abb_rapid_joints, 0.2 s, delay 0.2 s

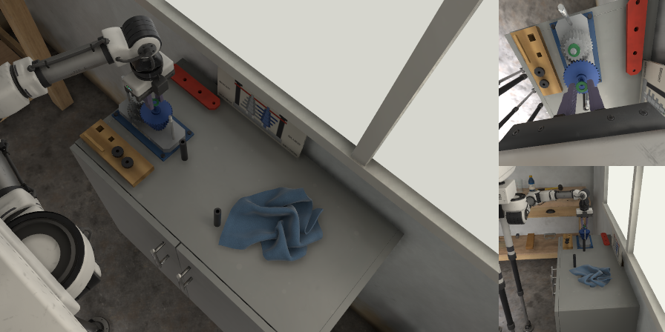R joints -86 88 84 110 -90 -97 65, 639 247 152, 0 1 -100, 100 2 0, 21. Torso joints 661. Base. Camera 292 -294 1081, 37 25 -90, 67 -73 7
MoveAbsJ [-86.5,88.0,83.5,110.3,-90.0,-96.9,65.4], vmax, fine, tool0;
g_MoveTo 20.9;
Set_torso [660.8];
Set_base [0.0,0.0,0.0];

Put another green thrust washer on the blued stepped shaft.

MoveAbsJ [-86.5,87.5,84.3,110.4,-89.3,-96.8,65.3], vmax, fine, tool0;
g_MoveTo 0.0;
